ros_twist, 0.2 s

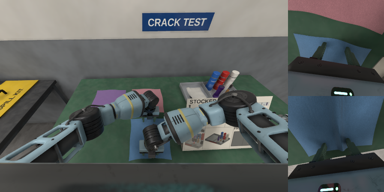R 281 -34 14, 1 0 -100, 2 -100 0, 62. L 483 -32 14, 1 1 -100, 2 -100 -1, 60. Base. Head 0 46. Camera 95 0 642, 70 0 -72, 0 -100 0

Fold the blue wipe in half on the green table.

right_twist: {linear: {x: 0.000, y: -0.002, z: 0.000}, angular: {x: -0.01, y: 0.00, z: 0.00}}
right_gripper: {position: 0.060}
left_twist: {linear: {x: 0.000, y: 0.000, z: 0.000}, angular: {x: 0.00, y: 0.00, z: 0.01}}
left_gripper: {position: 0.059}
cmd_vel: {linear: {x: 0.000, y: 0.000}, angular: {z: 0.00}}
head: {pan: 0.00, tilt: 0.00}
